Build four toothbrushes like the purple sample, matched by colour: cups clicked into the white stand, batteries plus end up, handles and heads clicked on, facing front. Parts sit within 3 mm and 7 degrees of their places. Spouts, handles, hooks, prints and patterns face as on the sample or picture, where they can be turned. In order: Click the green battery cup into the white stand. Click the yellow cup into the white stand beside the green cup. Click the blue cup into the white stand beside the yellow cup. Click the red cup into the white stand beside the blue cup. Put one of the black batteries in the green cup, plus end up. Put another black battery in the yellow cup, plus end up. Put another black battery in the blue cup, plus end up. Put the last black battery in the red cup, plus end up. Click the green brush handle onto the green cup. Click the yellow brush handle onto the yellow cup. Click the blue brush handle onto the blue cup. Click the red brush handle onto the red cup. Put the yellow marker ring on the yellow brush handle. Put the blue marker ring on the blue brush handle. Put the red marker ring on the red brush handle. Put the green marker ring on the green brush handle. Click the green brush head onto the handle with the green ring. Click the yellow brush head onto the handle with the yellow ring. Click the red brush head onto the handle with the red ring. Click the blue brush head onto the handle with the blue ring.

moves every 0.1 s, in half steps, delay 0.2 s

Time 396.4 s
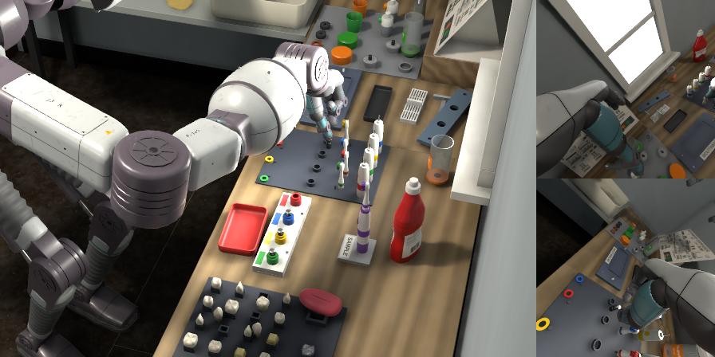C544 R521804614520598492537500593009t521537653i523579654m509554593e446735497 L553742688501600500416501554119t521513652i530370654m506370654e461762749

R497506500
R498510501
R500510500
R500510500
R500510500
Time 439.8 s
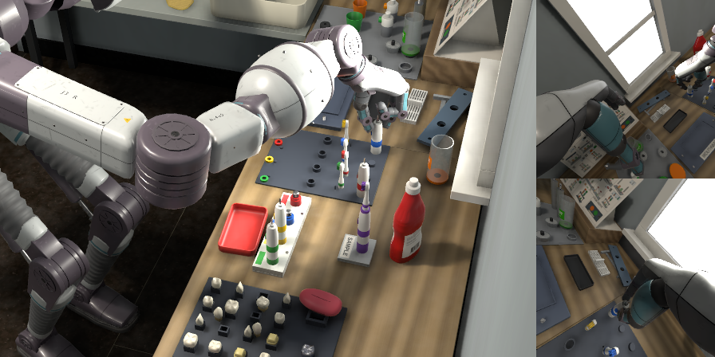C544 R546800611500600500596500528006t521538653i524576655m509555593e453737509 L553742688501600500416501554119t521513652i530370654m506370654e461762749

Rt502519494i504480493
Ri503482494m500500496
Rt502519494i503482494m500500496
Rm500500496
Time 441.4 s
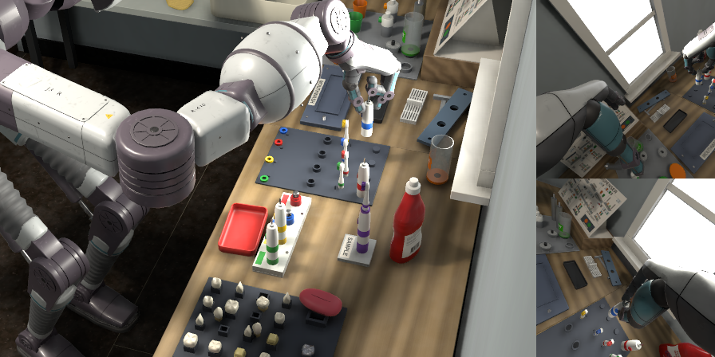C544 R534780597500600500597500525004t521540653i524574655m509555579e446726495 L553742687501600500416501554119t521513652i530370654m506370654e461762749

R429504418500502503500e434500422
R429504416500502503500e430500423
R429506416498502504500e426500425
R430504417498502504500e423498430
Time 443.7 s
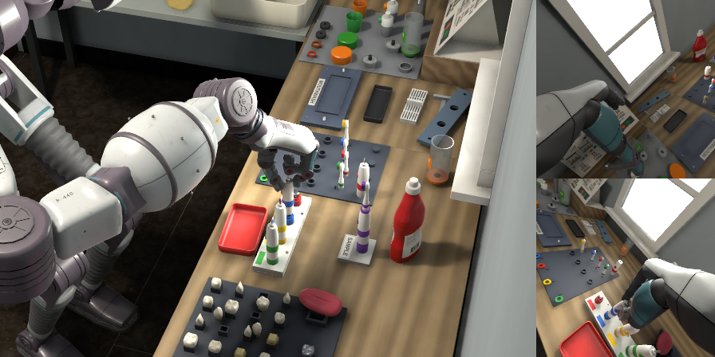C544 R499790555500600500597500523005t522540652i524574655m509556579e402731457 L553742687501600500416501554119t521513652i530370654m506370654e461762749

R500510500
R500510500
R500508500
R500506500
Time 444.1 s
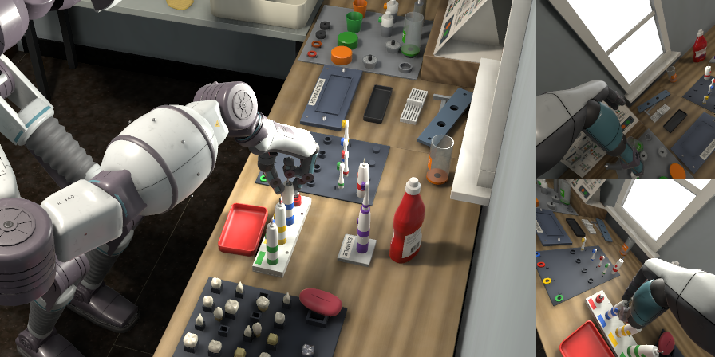C544 R499792555500600500597500523005t522540652i524574655m509556579e402732458 L553742688501600500416501554119t521513652i530370654m506370654e461762749

R500504500
hold
hold
hold
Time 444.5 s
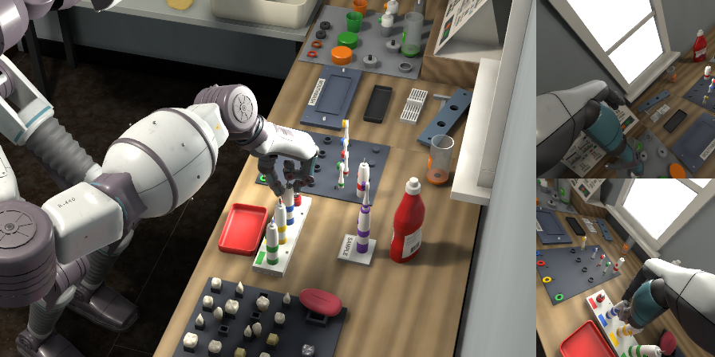C544 R499793555500600500597500523005t522540652i524574655m509556579e402733458 L553742688501600500416501554119t521513652i530370654m506370654e461762749

hold
R500504500
R500508500500498500500
R500510500
R500514500
R500518500
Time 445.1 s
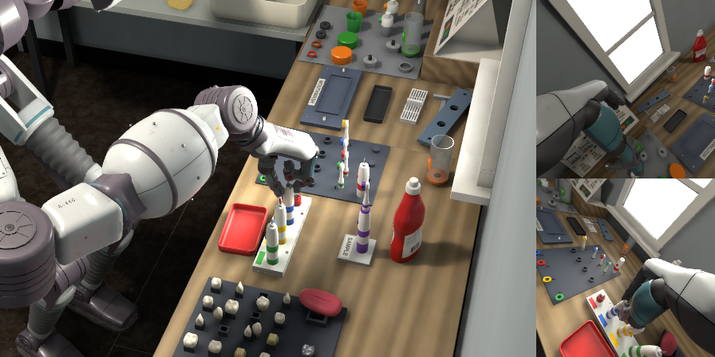C544 R499794555501600500597499523004t522540652i524574655m509556579e402733458 L553742688501600500416501554119t521513652i530370654m506370654e461762749

R500522500498500501500
hold
Rt502518495
R499516498
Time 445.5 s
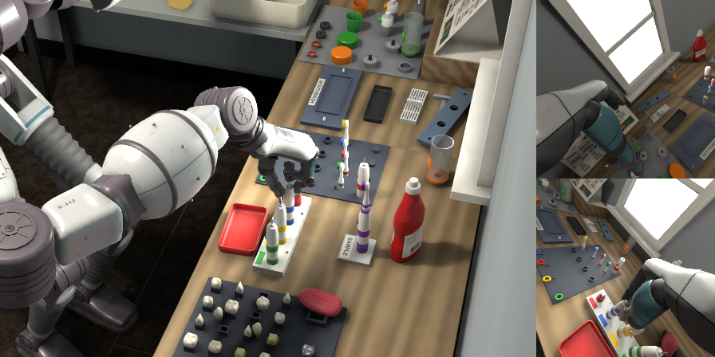C544 R499794556501600499597499523005t521540652i524574655m509556579e403734458 L552742688501600500416501554119t521513652i530370654m506370654e461762749

R499514498
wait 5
R502502499500500500500
hold
hold
R500502500
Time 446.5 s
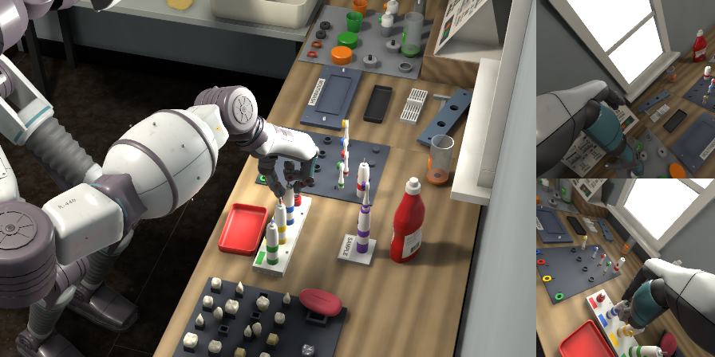C544 R499794555501600499597499523005t522540653i524574655m509556579e402734458 L553742688501600500416501554119t521513652i530370654m506370654e461762749

R500500500
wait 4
R500504500t501509498i501491497
R500510500t500499500i500499500
R499514498i500501500
hold
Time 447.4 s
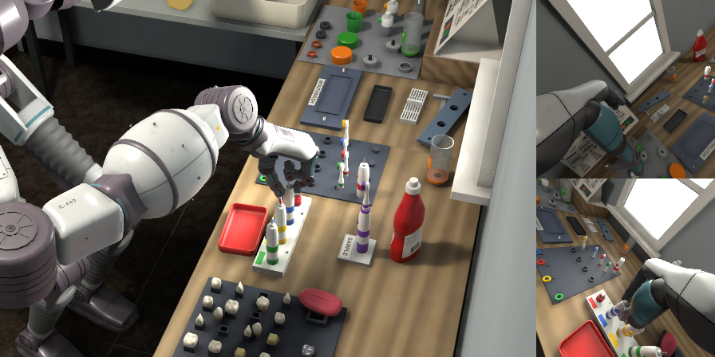C544 R499794556501600499597499523006t521539653i524574655m509556579e402734458 L553742688501600500416501554119t521513652i530370654m506370654e461762749

Rt500499500i500501500
Ri500501500
Rt500495500i499505500m500500501
R500504500t501493500i499509500m500501504
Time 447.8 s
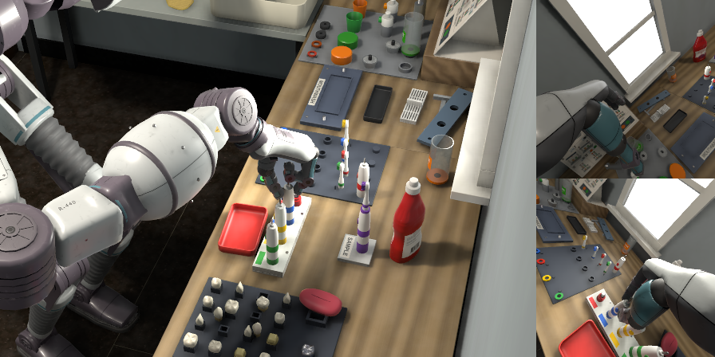C544 R499795555501600499597499523008t521537653i524576655m509556579e402735458 L553742688501600500416501554119t521513652i530370654m506370654e461762749

Rm500498509
Rt500499500i499504500m500498509
R500496500m499498509
R500488500i500499500m500500503
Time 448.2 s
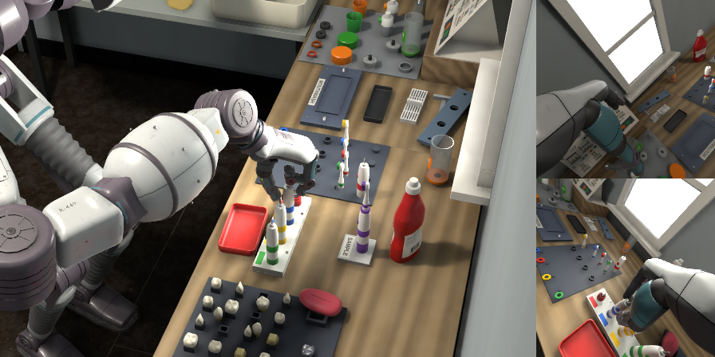C544 R499796555501600499597500523018t522531653i523584655m509554587e402735458 L553742688501600500416501554119t521513652i530370654m506370654e461762749

R500478500i500499500m500500503
R500468500
R503450500m500500502
R505428504501498502500e506452498
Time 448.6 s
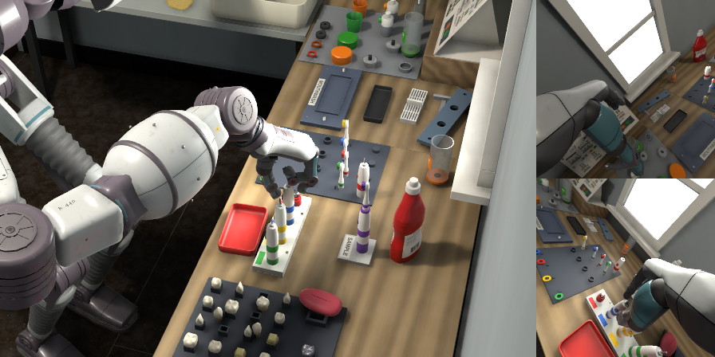C544 R499792555501600499597499523016t521532653i523584655m509554592e402733458 L553742688501600500416501554119t521513652i530370654m506370654e461762749

R520418513e524444509
R544424525e548450524
R567454540e566472538
R584490549e578494551
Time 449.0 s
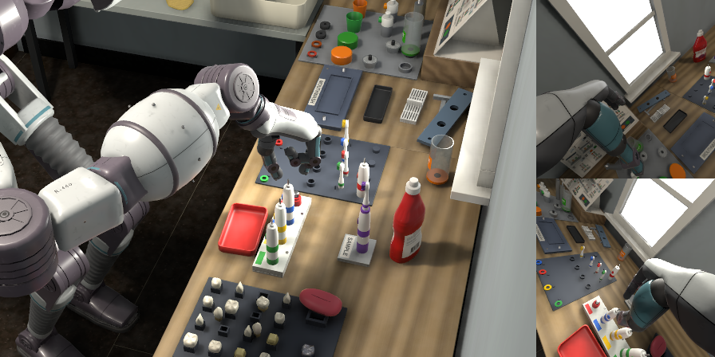C544 R502778557500600500597500524016t521532653i523584655m509554592e407723459 L552742687501600500416501554119t521513652i530370654m506370654e461762749

R591520554500498500500e582512559
R591534554e578520561
R590538553e571526562
R583546550e567528562
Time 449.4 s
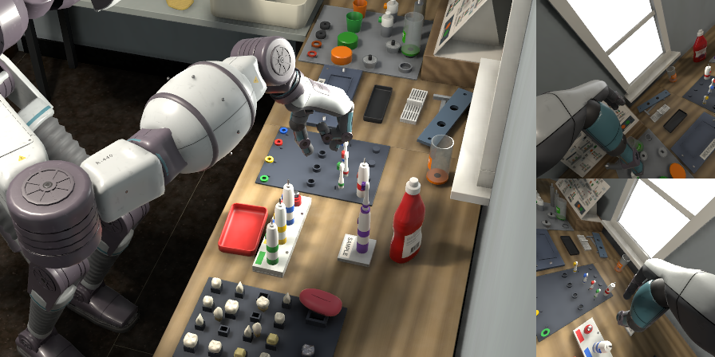C544 R521778568499600500597501525016t521533653i523584655m509554592e424724471 L553742688501600500416500554119t521513652i530370654m506370654e461762749

R566558541500498497500e551532552
R544566525
R523562510
R508548504
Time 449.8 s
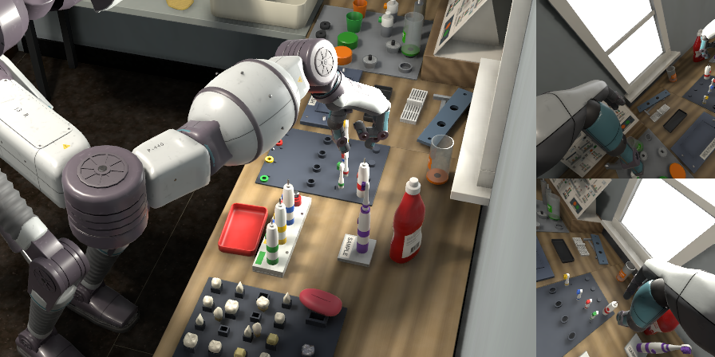C544 R535788577499600500597501526016t521533653i523584655m509554592e435730482 L553742688501600500416500554119t521513652i530370654m506370654e461762749

R500530500
R500514500
hold
hold
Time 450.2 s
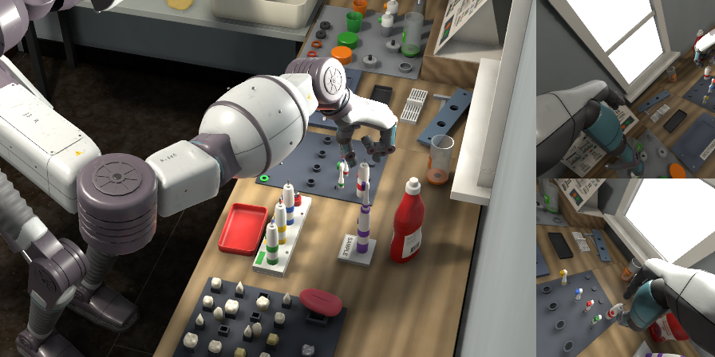C544 R536795577500600500597500526016t521533653i523584655m509554592e435735483 L553742687501600500416501554119t521513652i530370654m506370654e461762749

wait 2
R499502498
R500506500
R500508500
R500508500
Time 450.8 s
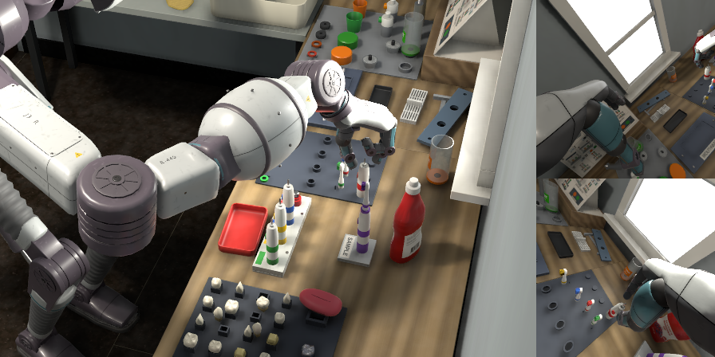C544 R536796577500600500597500526016t521533653i523584655m509554592e435735483 L553742688501600500416501554119t521513652i530370654m506370654e461762749

R502508499
R502510499
R500510500
R500510500
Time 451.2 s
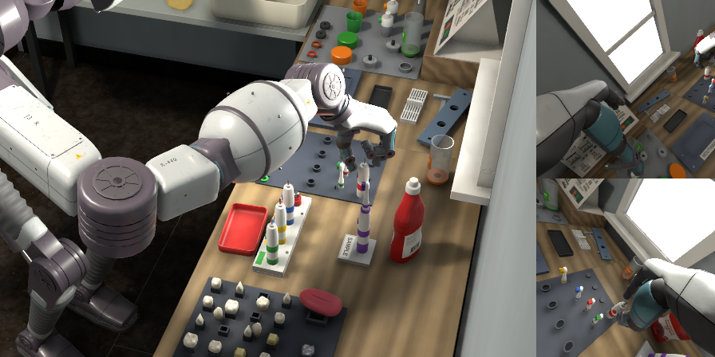C544 R537798577500600500597500526016t521533653i523584655m509554592e435736483 L553742688501600500416501554119t521513652i530370654m506370654e461762749

R500510500
R500510500
hold
hold
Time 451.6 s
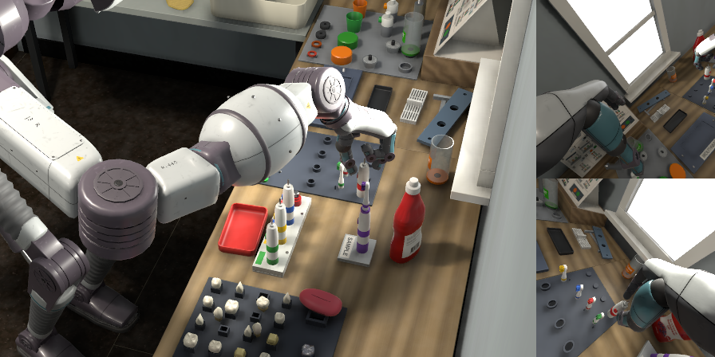C544 R537800577500600500597500526016t521533653i523584655m509554592e435738483 L553742688501600500416501554119t521513652i530370654m506370654e461762749

hold
R500502500
hold
hold
hold
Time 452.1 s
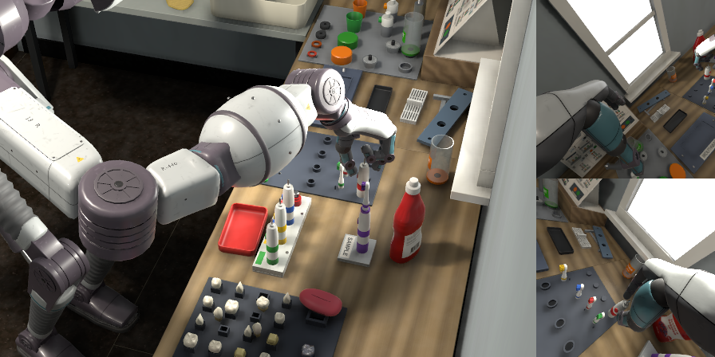C544 R537800577500600500597500526016t521533653i523584655m509554592e435738483 L553742688501600500416501554119t521513652i530370654m506370654e461762749

Ri500498500
Rt500503500i500495500
hold
Rt500503500i501495500
Rt500503500i501495500
Ri501495500
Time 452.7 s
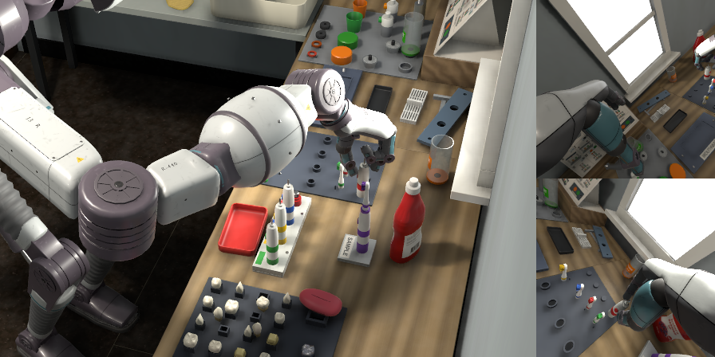C544 R537800577500600500597500526010t522535653i523579655m509554592e435738483 L553742688501600500416501554119t521513652i530370654m506370654e461762749

Rt500503500i501495500
Rt500503501i500499500
Rt500503500i500496499
Rt501510497i502489496m500500497
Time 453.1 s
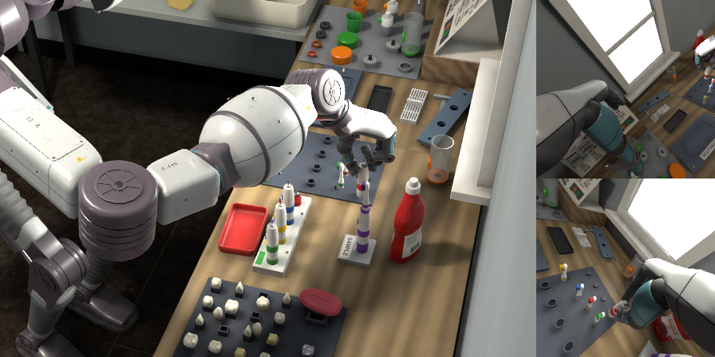C544 R537800577500600500597500526007t522537653i524575655m509554593e435738483 L553742688501600500416501554119t521513652i530370654m506370654e461762749

Rt502517494i503481493m500499496
Rt502518494i503481493
Rt502519494i503481493m500500496
Rm500500496
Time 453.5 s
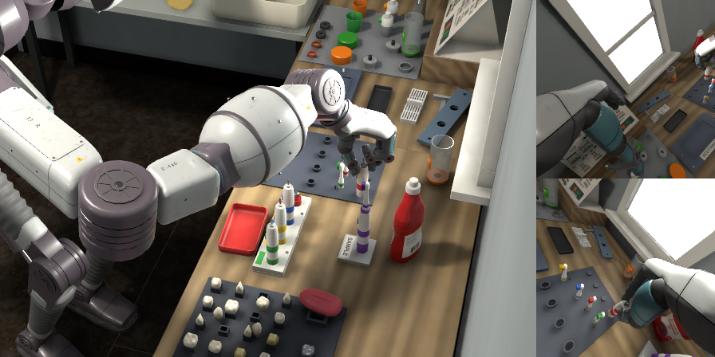C544 R537800577500600500597500526004t522539653i524573654m509554589e435738483 L553742688501600500416501554119t521513652i530370654m506370654e461762749

Rm500500496
Rm500500496
hold
R500496500m500500496
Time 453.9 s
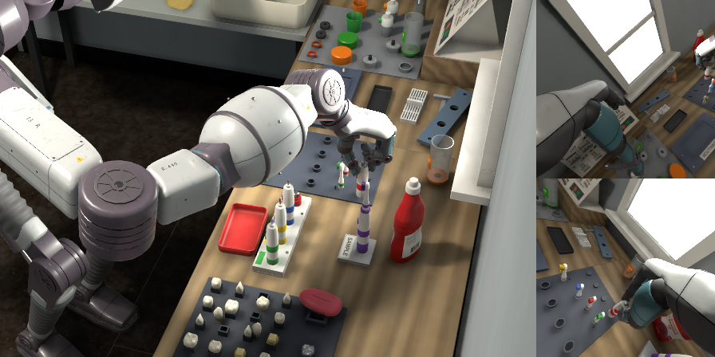C544 R537800577500600500597500526004t521539653i525573654m509553584e435738483 L553742688501600500416501554119t521513652i530370654m506370654e461762749

R500486500e503484500
R494472499
R475462494m500501498
R449458486500502503500
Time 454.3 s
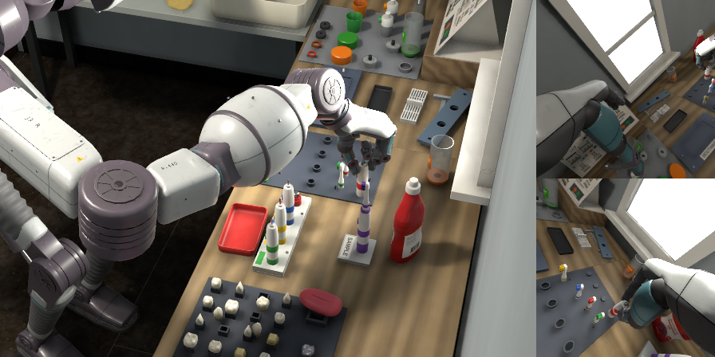C544 R536797577500600500597500526004t521539653i525573654m509554580e435735483 L553742688501600500416501554119t521513652i530370654m506370654e461762749

R424462479500504503500
R409468476m500501499e449478448
R406474475501504502500e444482449
R411474474e445484454
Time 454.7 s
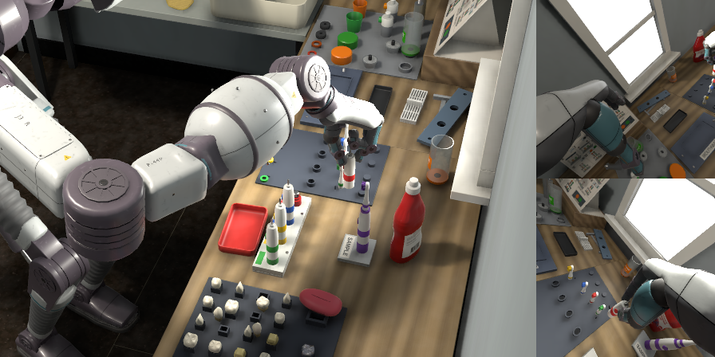C544 R525791574500600500597500524004t521539653i525573654m509555579e427732474 L553742688501600500416501554119t521513652i530370654m506370654e461762749

R422482479500502503500e453488460
R435492484e463490470
R458506491500502503500
R479514496
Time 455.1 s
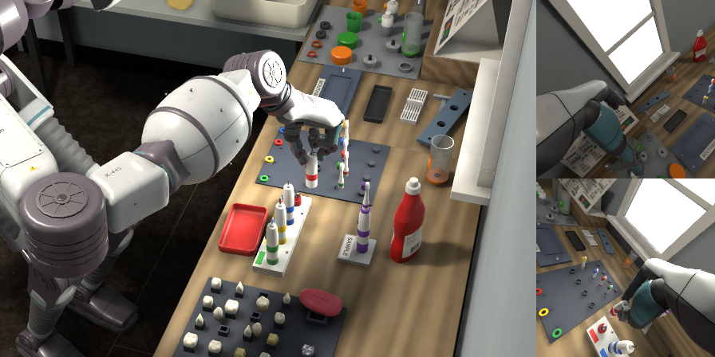C544 R506786569500600500597500522005t521539653i525573654m509555578e417729466 L553742688501600500416501554119t521513652i530370654m506370654e461762749

R493514498
R499506498
hold
hold
